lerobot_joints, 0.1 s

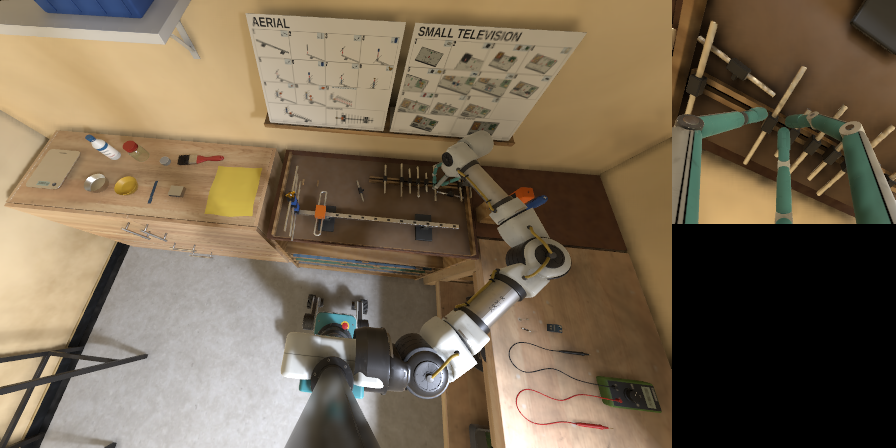R joints 113 51 -106 83 95 -79 -58, 728 -385 72, 14 0 -99, 1 100 0, 18, tips 0 -29 200, 7 4 200, -8 4 199. Torso joints 234. Base. Camera 166 -3 930, 36 4 -93, 10 -99 -1
{"j1.pos": 112.9, "j2.pos": 50.5, "j3.pos": -106.2, "j4.pos": 83.3, "j5.pos": 94.8, "j6.pos": -79.1, "j7.pos": -58.0, "grip.pos": 10, "thumb_x.pos": 0.0, "thumb_y.pos": -29.2, "thumb_z.pos": 199.7, "index_x.pos": 7.5, "index_y.pos": 4.0, "index_z.pos": 199.6, "middle_x.pos": -7.8, "middle_y.pos": 4.2, "middle_z.pos": 199.4, "t1.pos": 233.7, "forward.pos": 0.0, "left.pos": 0.0, "turn_left.pos": 0.0}

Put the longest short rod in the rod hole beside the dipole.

{"j1.pos": 110.0, "j2.pos": 47.7, "j3.pos": -106.0, "j4.pos": 78.2, "j5.pos": 94.6, "j6.pos": -77.2, "j7.pos": -59.9, "grip.pos": 10, "thumb_x.pos": 0.0, "thumb_y.pos": -29.1, "thumb_z.pos": 199.8, "index_x.pos": 7.3, "index_y.pos": 4.1, "index_z.pos": 199.6, "middle_x.pos": -7.7, "middle_y.pos": 4.2, "middle_z.pos": 199.5, "t1.pos": 233.7, "forward.pos": 0.0, "left.pos": -0.1, "turn_left.pos": 0.0}
